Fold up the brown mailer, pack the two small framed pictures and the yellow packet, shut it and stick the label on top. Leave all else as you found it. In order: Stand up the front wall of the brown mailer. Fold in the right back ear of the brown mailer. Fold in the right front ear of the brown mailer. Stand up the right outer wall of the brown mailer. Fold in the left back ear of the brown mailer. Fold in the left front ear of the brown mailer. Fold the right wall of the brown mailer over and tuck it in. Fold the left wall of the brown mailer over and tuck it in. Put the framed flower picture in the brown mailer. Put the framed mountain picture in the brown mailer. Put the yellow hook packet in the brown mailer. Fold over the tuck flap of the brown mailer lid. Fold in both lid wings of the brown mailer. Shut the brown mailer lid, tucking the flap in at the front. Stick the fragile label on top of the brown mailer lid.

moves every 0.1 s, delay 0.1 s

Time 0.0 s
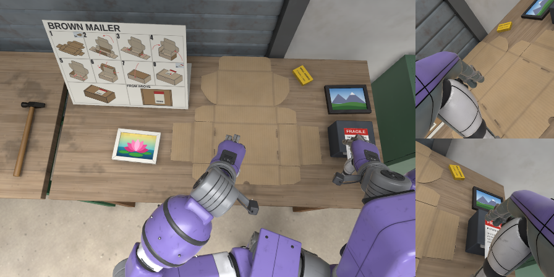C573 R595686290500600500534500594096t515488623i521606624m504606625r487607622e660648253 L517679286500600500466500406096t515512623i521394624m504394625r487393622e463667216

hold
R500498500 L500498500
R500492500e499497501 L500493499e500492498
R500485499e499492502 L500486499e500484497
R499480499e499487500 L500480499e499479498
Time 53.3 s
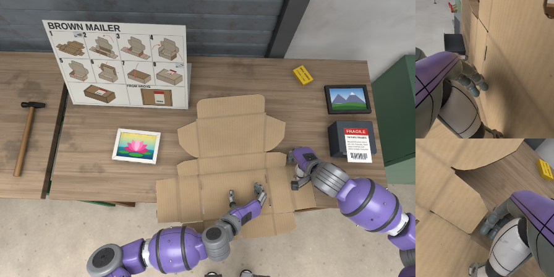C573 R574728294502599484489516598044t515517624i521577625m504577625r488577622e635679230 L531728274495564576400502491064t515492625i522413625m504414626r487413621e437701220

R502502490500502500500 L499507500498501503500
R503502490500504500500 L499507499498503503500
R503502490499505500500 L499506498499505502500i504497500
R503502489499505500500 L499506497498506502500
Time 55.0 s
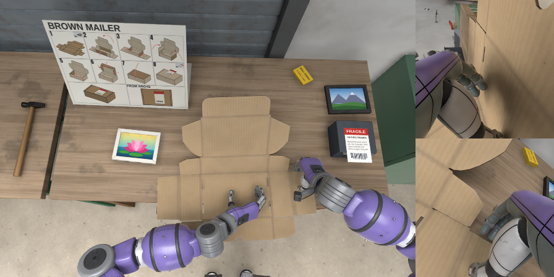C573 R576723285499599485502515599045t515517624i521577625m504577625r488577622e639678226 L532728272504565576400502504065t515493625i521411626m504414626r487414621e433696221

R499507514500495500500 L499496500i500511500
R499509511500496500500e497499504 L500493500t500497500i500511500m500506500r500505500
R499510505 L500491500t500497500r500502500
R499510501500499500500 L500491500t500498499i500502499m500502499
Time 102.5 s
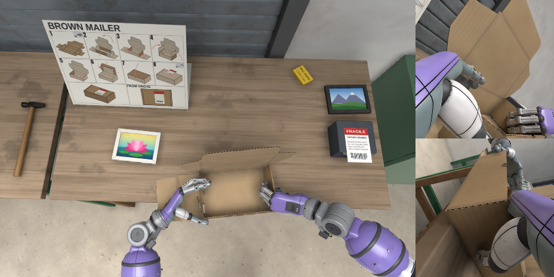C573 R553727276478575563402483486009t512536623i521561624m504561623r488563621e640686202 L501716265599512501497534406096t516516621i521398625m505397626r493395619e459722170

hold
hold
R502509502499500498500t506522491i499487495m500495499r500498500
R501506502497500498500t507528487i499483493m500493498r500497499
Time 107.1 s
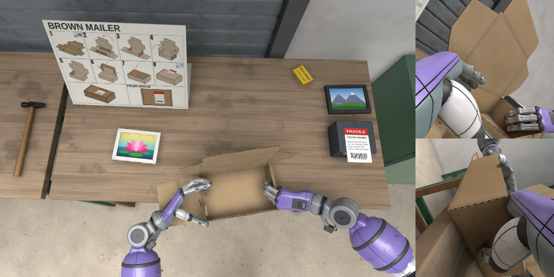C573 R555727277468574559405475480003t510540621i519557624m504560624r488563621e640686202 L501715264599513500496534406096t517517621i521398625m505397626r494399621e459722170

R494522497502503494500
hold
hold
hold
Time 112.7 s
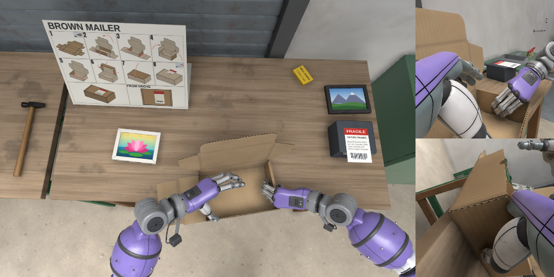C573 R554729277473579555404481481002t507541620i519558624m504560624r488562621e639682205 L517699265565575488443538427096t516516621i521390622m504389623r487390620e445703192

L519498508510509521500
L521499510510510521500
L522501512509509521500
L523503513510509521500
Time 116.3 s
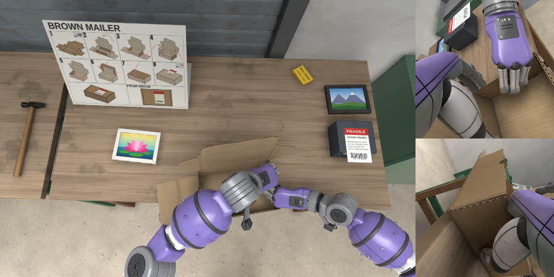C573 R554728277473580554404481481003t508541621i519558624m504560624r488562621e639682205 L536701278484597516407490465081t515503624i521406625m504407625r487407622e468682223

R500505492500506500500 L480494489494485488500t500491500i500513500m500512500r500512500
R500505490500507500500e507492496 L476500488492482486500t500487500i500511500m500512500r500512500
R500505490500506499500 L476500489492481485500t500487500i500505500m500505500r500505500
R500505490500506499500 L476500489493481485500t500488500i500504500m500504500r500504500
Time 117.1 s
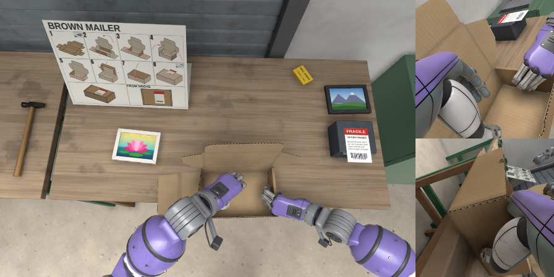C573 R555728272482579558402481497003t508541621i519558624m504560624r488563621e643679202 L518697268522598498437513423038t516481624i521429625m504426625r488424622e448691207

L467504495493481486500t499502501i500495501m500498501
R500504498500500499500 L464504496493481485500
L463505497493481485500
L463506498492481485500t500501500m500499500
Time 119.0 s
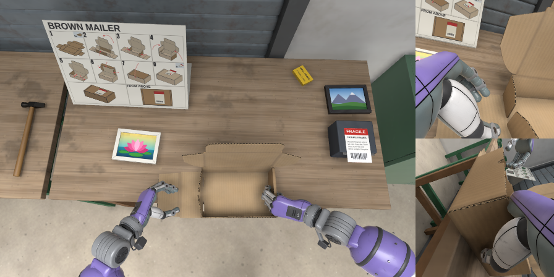C573 R555728271483579559402481498004t507541621i520559625m504561625r488563621e644679202 L477711266573567512517500401042t515482625i521425626m504424625r488424622e429700165

R500500500t501499500i500502500m500502500r500503500
R500499500t501498500i500502500m500503500r500503500
R499492500497500499500t504487501i500510500m500508500r500508500
R498481501490501496500t506479502i501516500m500514500r500511500e496483513
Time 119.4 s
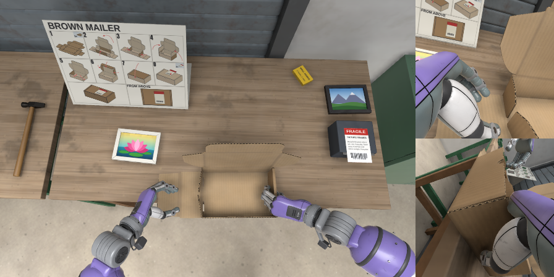C573 R555728271483580558402481498009t507538621i519561625m504563625r488566622e644679202 L477711266573567512516500401042t515482625i521425626m504424625r488424622e429700165

R497473503485501494500t505481502m500513500r500511500 L500500500
R496470503481502493500t504489502m500507501r499506500
R494471503478504494500t502496501i501502500
R491472504477505494500
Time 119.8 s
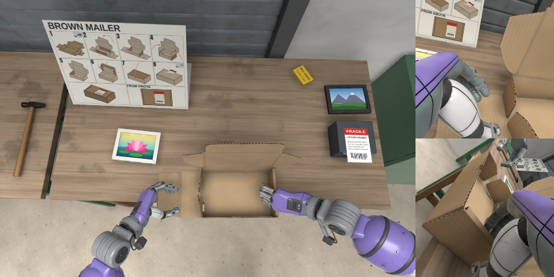C573 R554718272491591541401489503044t513518624i520577625m504577625r488578622e640671209 L477711266573567512516500401042t515482625i521425626m504424625r488424622e429700165

R479478507477506493500t501499500
R462490512477507493500
R460506512482506494500
R476525506492503497500e470506514
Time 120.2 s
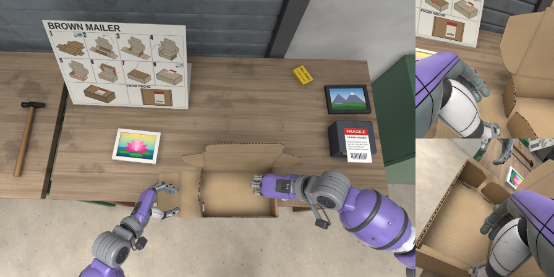C573 R544710274503600507401502514045t515517624i521577625m504577626r487578622e624665223 L477711266573567512516500401042t515482625i521425626m504424625r488424622e429700165

R491538502498501499500e487514503
R499543501e495519498
R500536500
R500522500
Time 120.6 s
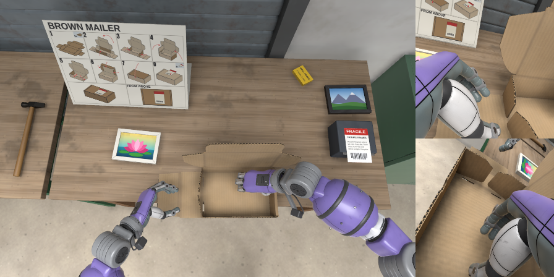C573 R538724275506600498402506516046t515516624i521577625m504577626r487578622e615670227 L477711266573567512516500401042t515482625i521425626m504424625r488424622e429700165

R500513500
R502513500
R502514500i500502501
R503514500m500504501
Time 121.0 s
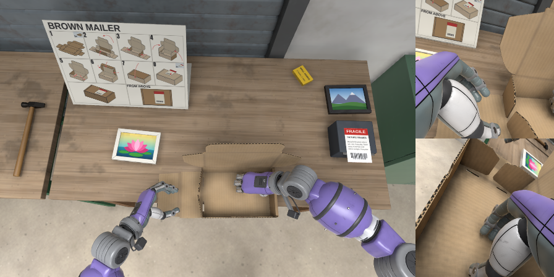C573 R537729275504600500401504516043t515516624i521575624m504575625r487578622e614673226 L477711265573567513516500401042t515482625i521425626m504424625r488424622e429700165

Ri500504502m500505501
Ri500505502m500506501
Rm500506501
Ri500506502 L503507492499496503500
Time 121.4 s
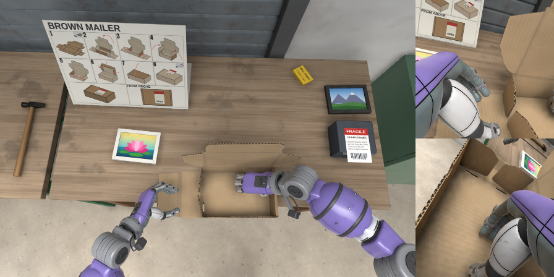C573 R537729275503600500401503516044t515516624i521574625m504576625r487578622e615674226 L477711265573567512516500401042t515482625i521425626m504424625r488424622e429700165

Ri500507502m500504502 L509519473497488508500e502507470
L507522465499483506500e510516455
Ri500508501 L495516471503480497500
Ri500508501m499502501 L485512476505479491500
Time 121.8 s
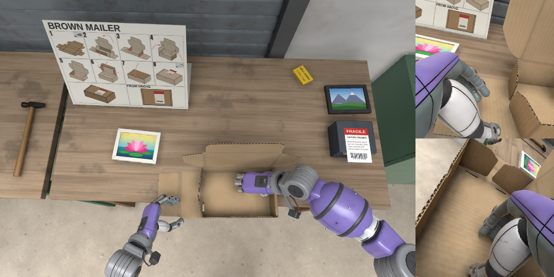C573 R537729275502600500401502516045t515516624i521575625m504579625r487578622e615674226 L479718256566572522531500405042t515482625i521425626m504424625r488424622e431703153

Ri500509501 L480511478506479489500
L480514480506480490500
Ri499510501 L482521482504482491500
Rm499501501 L487530488503488494500
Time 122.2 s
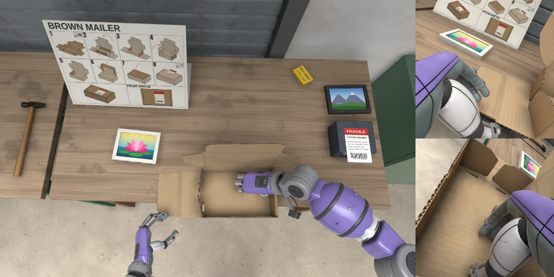C573 R537729275502600500401502516045t515516624i521575625m504579625r487578622e615674226 L471722247564560548559502419042t515482625i521425626m504424625r488424622e445712131

Ri500511501 L494541495502495497500
Ri500511501 L502538504
Ri500512501m500500501 L508522512
L511509517499499500500
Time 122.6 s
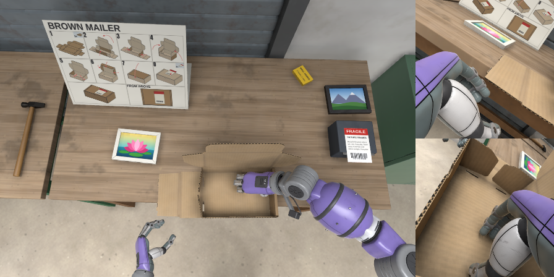C573 R537729275503600500401502516045t515516624i521575625m504579625r487578622e615674226 L468737244562554557567500426042t515482625i521425626m504424625r488424622e455716124

L511503519
Ri500513500 L509493515
Ri500514500m500499501 L505480508
L502471503500502501500
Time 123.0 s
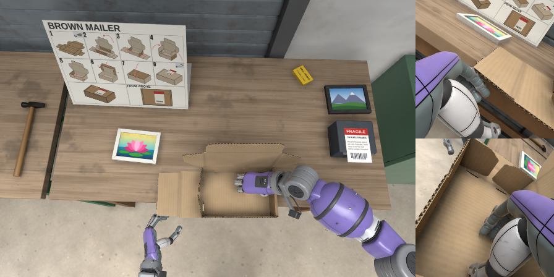C573 R537729275503600500401502516045t515516624i521575625m504579625r487578622e615674226 L473738250562554557568500427042t515482625i521425626m504424625r488424622e460721130

L502468502499505502500
Ri500513501 L503471505497509503500
Rm500498501 L503475509497514506500i501500499
L503482511496519508500
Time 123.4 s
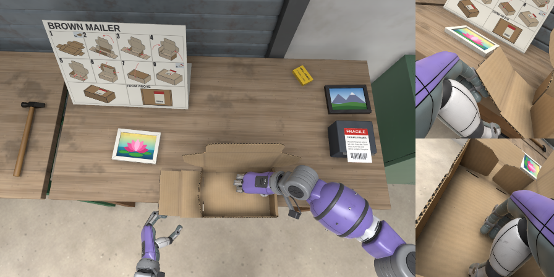C573 R537729275503600500401503516047t515516624i521577625m504579625r487578622e615674226 L474725251564557551563500422042t515482625i520425626m504424625r488424622e453719135

L503486514496522509500
Rm500497501 L502488516497523510500
L502489517498523510500
L503489517499522510500
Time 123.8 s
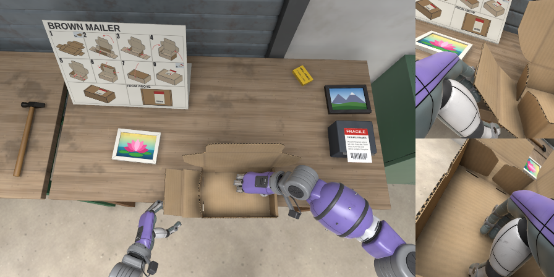C573 R537729275503600500401502516046t515516624i521577625m504579625r487578622e615674226 L476718255568568527535503406041t515482625i521425625m504424625r488424622e433705149

Rm500497501 L503489519501522511500i501499501
Ri500513501 L504489519503522511500
Rm500496501 L505490518504522510500
L506492516505522510500
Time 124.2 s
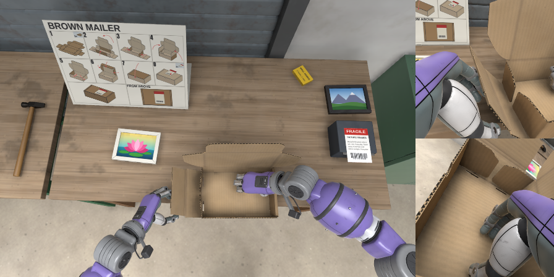C573 R537729275503600500401502516046t515516624i521577625m504578625r487578622e615674226 L477713262561579506501507400041t515482625i521425625m504424625r488424622e425695166

L507492514507521509500
Ri500514500 L508493512509521508500
L508494510509522508500i500498500
L508494509510522507500
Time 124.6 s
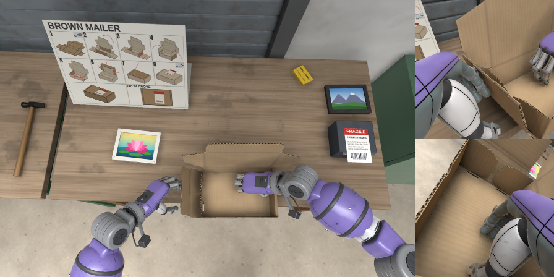C573 R537729275502600500401502516046t515516624i521577626m504578626r487578622e615674226 L480710267550587496468514406041t515482625i522425626m504424625r488424622e428693179

Rm499496500 L509495509512521504500i499498500
L509496508513521501500
R503515499m499495500 L510497507513521501500
L510497507513521501500i500499500
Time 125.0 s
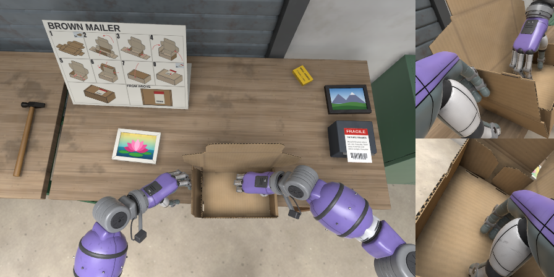C573 R537729275502600500401502516047t515516624i521579625m504577625r487578622e615674226 L483708270542591497439526426042t515482625i521424625m504424625r488424622e433694187

Ri501511500 L510497507513521501500
L511496503510517501500
Rm501498500 L512493495505511502500
Ri500510501m501499501 L515492491502509505500i501499500
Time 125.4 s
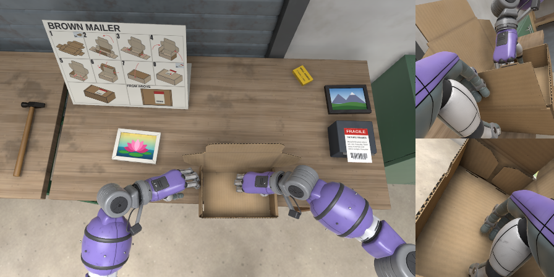C573 R537729275502600500401502516046t515516624i521579625m503576625r487578622e615674226 L488706272540591501420536453042t515482625i520425625m504424625r488424622e438694195

L518494493502509507500
Ri500509501 L520501498502511507500i501499500
Rm500500501 L521508502502513508500
L518515504503513509500
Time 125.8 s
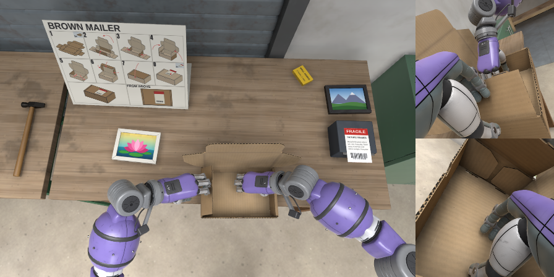C573 R537729275502600500401502516046t515516624i521579625m504576625r487578622e615674226 L495703269532595500411530467041t515482625i521427625m504424625r488424622e440693199

Ri500508501 L514519504505514510500i501496501
Rm500501500 L509522504504513509500
L508523503503509506500
Ri499507500m501501500 L506523503502505507500i500499500
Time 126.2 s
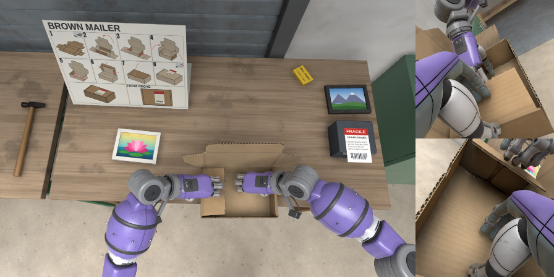C573 R537729275502600500401502516046t515516624i521579626m504576626r487578622e615674226 L501710270519598500403518487042t515482625i522424626m504424625r488424622e446692206

L504524502500502512500i499501500
L503519502499500511500
Ri500506501m500502500 L502510501499500506500i499502500
Ri500505501 L500504501t501497500
